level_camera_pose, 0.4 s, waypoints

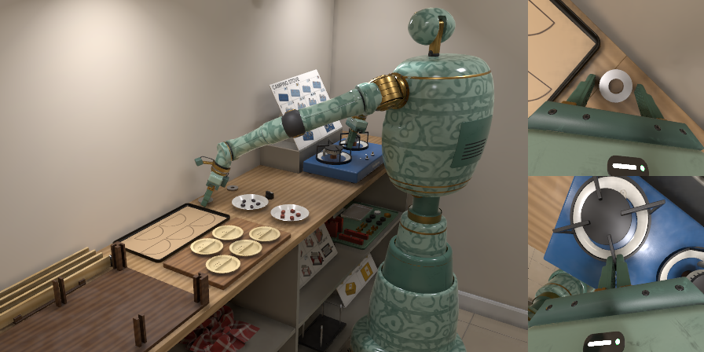R 367 732 2216, -25 97 -5, -21 0 98, 5. L -216 830 1869, -42 91 2, 6 0 100, 70. Base. Camera 1706, 0 37 93, 100 0 0
R592683804475597495479500598005 L446707717458591502506500600070 B500500500

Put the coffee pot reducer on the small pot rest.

R592683804474597495479500598000 L446708717458591502506500600045
